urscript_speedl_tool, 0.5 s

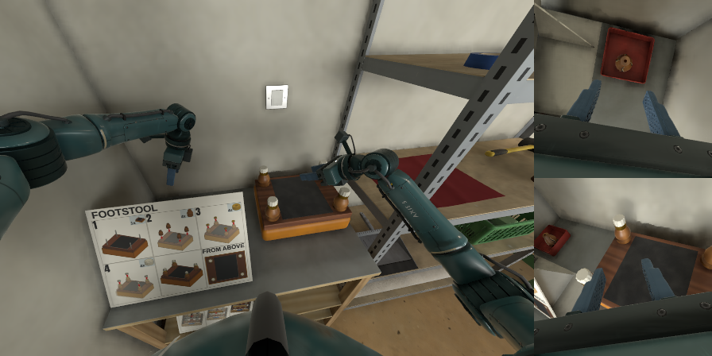R 139 352 462, -57 57 59, 72 0 69, 52. L -319 375 478, -38 92 -6, -16 0 99, 60. Base. Head 0 39. Camera 634, 0 63 78, 100 0 0

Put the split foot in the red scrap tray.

halt
